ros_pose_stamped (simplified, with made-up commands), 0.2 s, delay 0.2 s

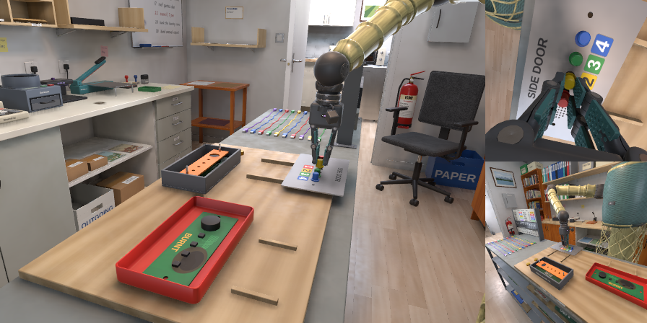R 597 -149 74, 0 0 -100, 95 33 0, 15. Camera 235 671 367, 57 -74 -34, -78 -62 3
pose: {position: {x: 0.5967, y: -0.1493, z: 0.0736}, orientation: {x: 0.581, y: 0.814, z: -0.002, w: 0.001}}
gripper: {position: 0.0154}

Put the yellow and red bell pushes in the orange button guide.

pose: {position: {x: 0.6167, y: -0.1337, z: 0.1182}, orientation: {x: 0.582, y: 0.813, z: 0.001, w: -0.003}}
gripper: {position: 0.0126}
